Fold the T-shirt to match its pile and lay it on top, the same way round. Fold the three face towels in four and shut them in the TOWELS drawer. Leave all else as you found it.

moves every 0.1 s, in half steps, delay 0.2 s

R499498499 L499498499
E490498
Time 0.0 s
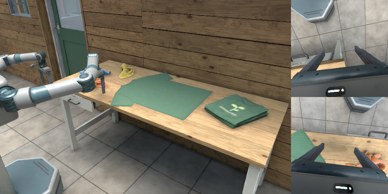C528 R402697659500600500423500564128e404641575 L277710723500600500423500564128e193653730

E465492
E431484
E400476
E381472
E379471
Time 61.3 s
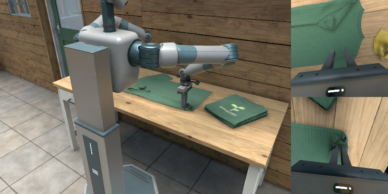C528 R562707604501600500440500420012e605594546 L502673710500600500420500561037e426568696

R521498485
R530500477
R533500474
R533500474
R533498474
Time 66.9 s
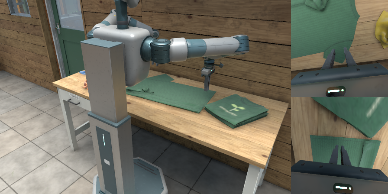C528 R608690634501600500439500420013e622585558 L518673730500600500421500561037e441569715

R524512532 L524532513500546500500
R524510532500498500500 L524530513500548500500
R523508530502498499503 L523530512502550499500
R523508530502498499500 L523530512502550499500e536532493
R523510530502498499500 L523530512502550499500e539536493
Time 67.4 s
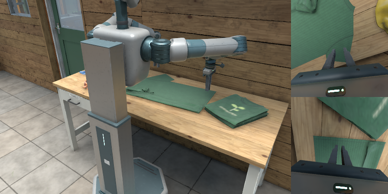C528 R612693639500600500440500420019e621588563 L522679732500600500441500581034e446576715

R524512532500496500500 L523530512500548500500e539534490
R526512531500498500503e488514539 L523530515500548500500
R524510532500498500500 L522532513500548500500
R524508532502498499500 L524530513502550499497
R525510529 L522532513502550499497
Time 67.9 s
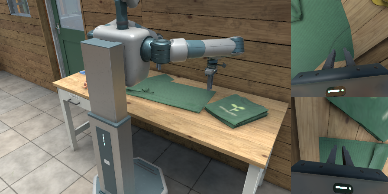C528 R617695646500600500442500419022e619590569 L527685735500600499472501596034e452582714

R523510530502498499504 L523530512502550499500
R526510531500498500500 L523530512502548499500
R524510532500496500500 L524530513502548499500
R524510532 L523532512502548499500
R523510530502498499503 L524530513500548500500
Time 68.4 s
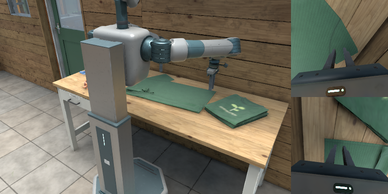C528 R623697652500600500443500418026e617593575 L532691738500600500505500600031e458590712

R524510532502498499500 L522532513501548502500
R526508531 L523530512502550499500
R524510532 L522530513502550499500
R522510529500498500500 L520528512502546499500
R515506521 L515520508502534499500
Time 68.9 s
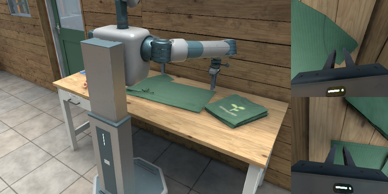C528 R628700658500600500444500417029e614597582 L537698741500600500538500592031e465598708

hold
hold
L499498498
hold
hold
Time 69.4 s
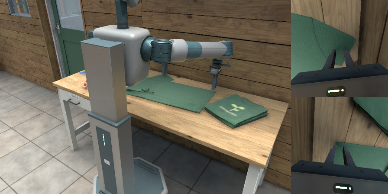C528 R631701662499600500445500416029e612599585 L540701742500600500555500584031e468601706

R500506500 L500508500
R502516499500500497500e490508516 L504516499
R503522500e489518518 L507522496500500503500
R504524499e487518519 L509524495e539528472
R504524499 L507526496e539528469
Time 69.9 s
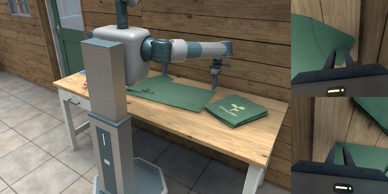C528 R631703662500600500445500416029e612600586 L540703742501600500555500584031e470603705

R503524497 L507524496
R502516499 L503516497
L500508497
hold
hold
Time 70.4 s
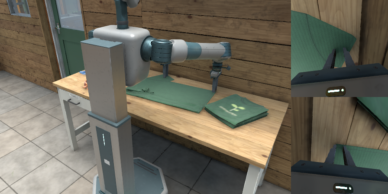C528 R632708662500600500445500416029e610603587 L542708742499600500555501584031e475607701

R497498500500498500500
hold
hold
hold
hold
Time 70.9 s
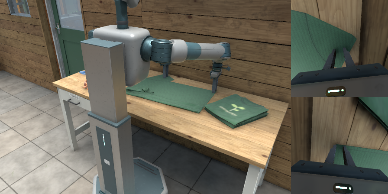C528 R632708662500600500446500416029e610603588 L542708742499600500555500584031e475607701

hold
hold
L496496498
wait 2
R497498497
R497500497 L497500497
R499504498 L497504497
R499506498 L496506495
R499506498 L495506497
R499506498 L495508497
R497506497502500499494 L495506497500500500494
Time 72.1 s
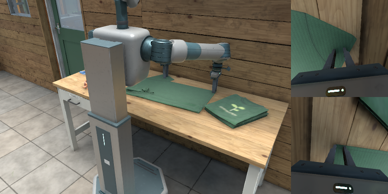C528 R632709662500600500446500416029e610604588 L542709742499600500555500584031e475607701

R496504495 L495506494
R495504494500500500490 L494504492500500500494
R495504494 L494504492
R495504494500500500497 L492506491500500500495
R494504492 L492504491
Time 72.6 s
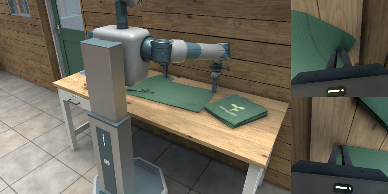C528 R632709662500600500446500416017e610603588 L542709742500600500554500584019e474607702

R494504492500500500496 L491504489500500500495
R492504491 L491504489
R494504492500500500497 L492504491498500501497
R492504491 L492504491
R494504490500500500495 L492506491
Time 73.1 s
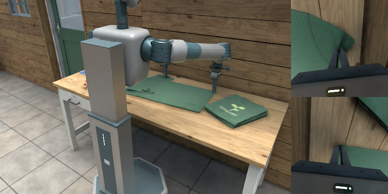C528 R631709661501600500446501416004e611603586 L541709741500600501554500584004e472606703

R494504490 L491504489
hold
hold
R495506494 L495504494500500500500
hold
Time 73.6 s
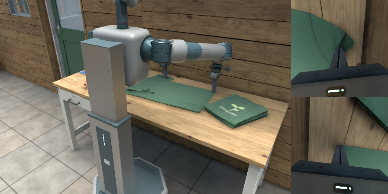C528 R631709660501600501446501416002e612603585 L541709740500600500554500584004e471606704

hold
hold
hold
R498494494502502499500 L495488494502500499500
R496484493503502497500 L492470491505502496500
R494476490505502496500 L490454488506502495500
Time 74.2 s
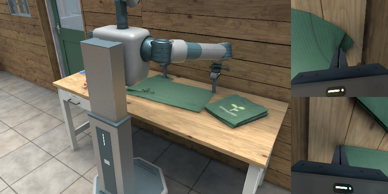C528 R630709660501600501446501416002e612602585 L541709739500600500554500584004e471605704

R491468489507500496500 L487442485508502494500
R490466488509500495500 L486442480508500494500
R490466488510500494500 L483444477509500492500
R490472485510500494500 L482448476509500492495e464444520
R488472486510500494500 L482450473509500492500e465444517
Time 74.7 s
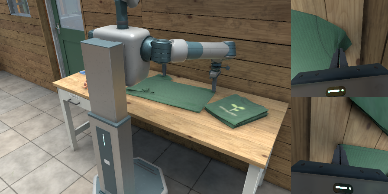C528 R629704658504600505445507416002e615598578 L539699737504600506555493583004e462595710

R487474482510500494500 L480452470509500492500
R484476482510500494500 L478454468509500495500
R486476480512500492500 L477454467510500494500
R486476480512500492500 L476456465510500494500
R485480479512500492500e511480467 L473462462511500491500
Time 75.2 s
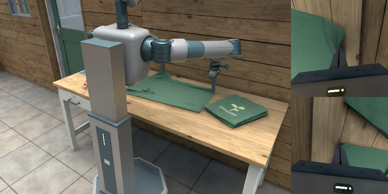C528 R627699655509599513446515417002e619593570 L535690731509599513554484583002e454584713

R485482479512500492500e510484468 L472464461511500491500
R485482479512500492500 L474468460511500491500
R483484477512500492500 L472468458510500494500
R483486477512500492500 L471472456510500494500
R483486477510500494500 L472476458510500494500
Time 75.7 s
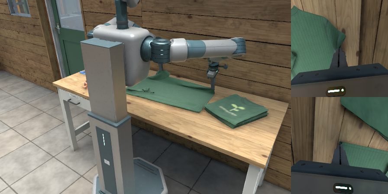C528 R625695651514597521447525419002e621590562 L530683724514597521553475581002e446576715

R487490485 L478482471
L486490483
R495496497502500499500 L494496492
hold
hold
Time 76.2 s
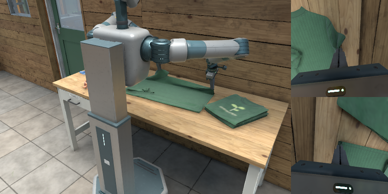C528 R623694648517595525448530420002e622589557 L527680719517595525552470580002e443573716

hold
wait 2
R499498498502500499500 L496498498502500499500
R495498491505500496500 L488496486505500496500
R490496485509500495500 L480492470509500495500
R485494479512500492500 L472490458512500492500e488496502
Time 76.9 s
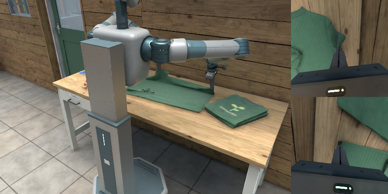C528 R623694648517595525448531420002e622589556 L527680718517595526552469580002e442573716

R482492476513500491500 L467490452513500491500e488498502
R482494476513500491500 L467494452513500491500e487502503
R482496476513500491500 L466496450513500491500e491512502
R482498479513500491500 L467500452512500492500e494518502
R483498477513500491500 L467502452512500492500e497520503
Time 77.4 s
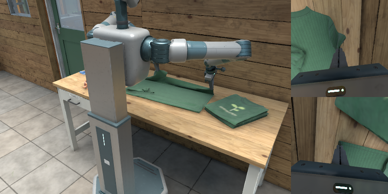C528 R620693644522592533450539423002e623591548 L521679710522592533550460577002e439573716

R483502477513500491500 L467508452512500492500e500528503
R483506477512500492500 L468512453513500491500e508532501
R485510479512500492500 L470520455512500492500
R484510482512498492500 L471524456511500491500
R487512482512498492500 L472528458511500491500
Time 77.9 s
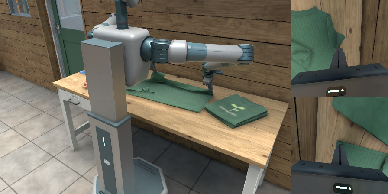C528 R617694640527587541452549427002e623595541 L515680701527587541548451573002e439578717

R486512483512500492500 L472530458511500491500e506570498
R486514483512500492500 L474532460512500492500e497584500
R484514482512500492500 L474534460512500492500e499590496
R487516482512500492500 L475536464512500492500
R487516485512500492500 L476538465512500492500e499588490
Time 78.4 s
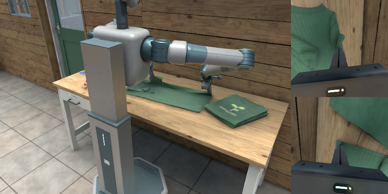C528 R615697636531583547455556431002e623600535 L510686693531583547545444569002e440592717

R490516485512500492500 L477542467512500492500e494594487
R490516485512500492500 L477544467512500492500e494590487
R490516485510500494500 L478546471511500491500
R488516486510500494500 L480544473509500492500
R492512491 L484532482
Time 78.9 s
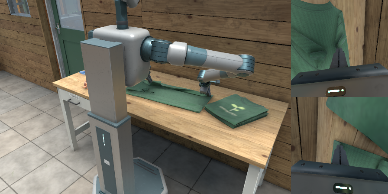C528 R613701633535577553458564436002e621606531 L506694686535577553543436564002e440609714

R493506495
L496506495502500499500
hold
hold
hold
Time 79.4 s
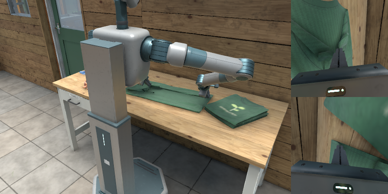C528 R612703632536574556459567438002e621609529 L504700683537574556541433562002e440615712

hold
hold
L497500500
hold
L498500501
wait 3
R492492491 L495498494
R487486482502500499500e501492492 L492498491502500499500
R482484476 L490498485
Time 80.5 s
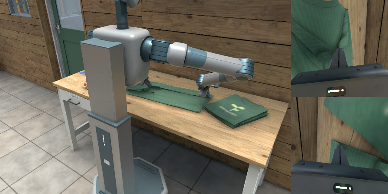C528 R612703632536574556459567438002e621609529 L504700684537574556541433562002e440615712

R478486471502500496500 L489498483504498499500
R478494468 L489500483
R477500470503500497500 L488500486
R481506471 L490504488503500497500
R480512473 L490508488
